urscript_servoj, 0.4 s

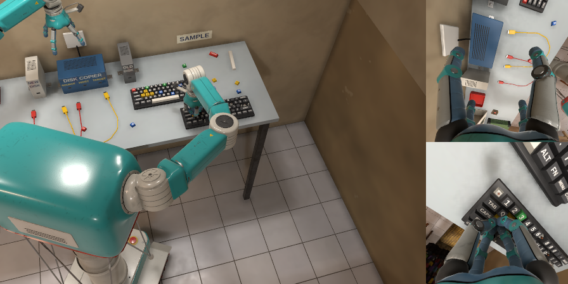R joints 73 43 -71 70 -97 83 -79, 563 -244 859, 1 0 -100, 51 -86 1, 1, tips 0 -7 124, 7 0 124, 0 7 125, -8 0 124. L joints 98 51 -68 67 -80 105 -51, 553 256 1122, 1 0 -100, 0 -100 0, 126, tips 0 73 123, 73 0 123, 0 -73 123, -73 0 123. Torso joints 429. Base. Camera -431 -525 2194, 54 11 -83, 26 -97 5
servoj([1.2755, 0.7545, -1.2363, 1.2266, -1.6894, 1.4421, -1.3865]) # right
rq_move(254) # right
set_thumb([0.000, -0.007, 0.124]) # right
set_index([0.007, 0.000, 0.124]) # right
set_middle([0.000, 0.007, 0.125]) # right
set_ring([-0.008, 0.000, 0.124]) # right
servoj([1.7161, 0.8900, -1.1855, 1.1619, -1.4028, 1.8403, -0.8983]) # left
rq_move(0) # left
set_thumb([0.000, 0.073, 0.123]) # left
set_index([0.073, 0.000, 0.123]) # left
set_middle([0.000, -0.073, 0.123]) # left
set_ring([-0.073, 0.000, 0.123]) # left
set_torso([0.429])
set_base([0.000, 0.000, 0.0000])

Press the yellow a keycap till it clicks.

servoj([1.2577, 0.7336, -1.2461, 1.1938, -1.6966, 1.4209, -1.4038]) # right
set_thumb([0.000, 0.017, 0.107]) # right
set_index([-0.026, 0.000, 0.097]) # right
set_middle([0.000, -0.027, 0.096]) # right
set_ring([0.026, 0.000, 0.096]) # right
servoj([1.7181, 0.8795, -1.1884, 1.1423, -1.4058, 1.8417, -0.9079]) # left
